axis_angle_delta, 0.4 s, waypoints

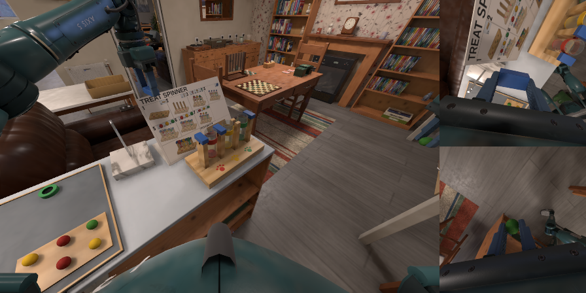R 445 -615 1074, 0 1 -100, -100 -2 0, 23. L 593 228 1165, 1 -2 -100, -63 -78 1, 50. Base. Camera 114 -1 1351, 74 0 -67, 0 -100 0

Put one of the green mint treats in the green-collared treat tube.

right position: -0.1 0.1 0.1; rotation: -0.97 0.24 0.05 0.1; gripper: 0.0
left position: -0.1 0.1 0.0; rotation: -0.59 -0.80 0.03 0.2; gripper: 4.0
base: 1.9 -4.7 -8.6
